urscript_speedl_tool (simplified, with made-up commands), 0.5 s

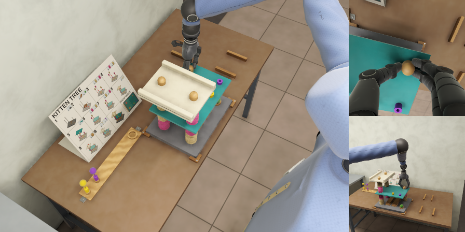R 58 1289 1151, 0 100 0, 35 0 94, 22, tips 0 -22 176, 15 21 177, -15 23 177. Base. Camera 1501, -1 83 56, 100 1 0

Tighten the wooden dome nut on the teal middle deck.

speedl(in_tool([0.003, 0.003, -0.001, 0.00, 0.00, 1.17]), a=5)
rq_move(244)
set_thumb([0.000, -0.015, 0.011])
set_index([0.000, 0.011, 0.006])
set_middle([0.000, 0.010, 0.006])
set_base([0.000, 0.000, 0.000])
